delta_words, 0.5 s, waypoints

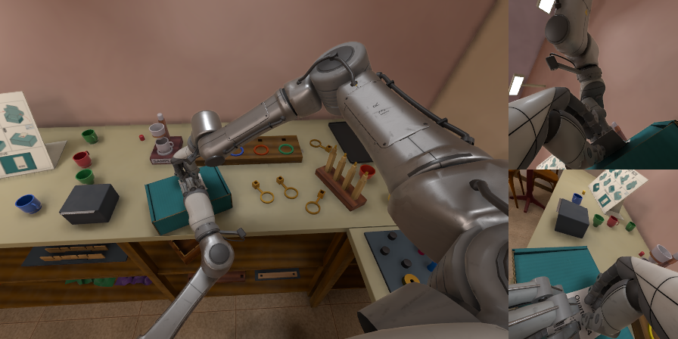R -212 576 504, 8 99 -12, -91 12 40, 12, tips 16 35 135, 25 63 134, 6 62 134, -11 65 131. L -183 557 451, -41 43 80, 20 90 -39, 18, tips 16 -32 134, 25 -66 135, 6 -66 135, -11 -61 131. Base. Head -22 46. Camera 672, 0 72 69, 100 0 0

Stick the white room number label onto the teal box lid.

R right 2 down 11 tipnear 1 open 16t500497501i502513504m501514506r499505502 L right 4 up 4 near 8 tipaway 0 open 6t500502501i500497500m500498501r500492501 B500500500
